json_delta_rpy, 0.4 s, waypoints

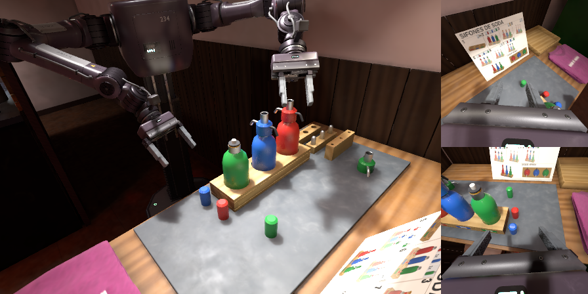R 561 -94 184, 66 34 -68, 46 -89 0, 104. L 732 184 336, 65 -36 -66, -48 -88 0, 50. Base. Camera 1194 -212 585, -79 31 -53, 42 91 -8

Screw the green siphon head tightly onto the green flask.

{"right": {"position": {"x": 14.2, "y": 69.8, "z": -53.6}, "rotation": {"roll": 8.5, "pitch": -15.9, "yaw": 14.1}}, "left": {"position": {"x": -13.9, "y": 121.7, "z": -89.4}, "rotation": {"roll": 1.0, "pitch": 2.0, "yaw": 8.4}}, "base": {"forward": -0.1, "left": -0.1, "turn_left": 0.0}}
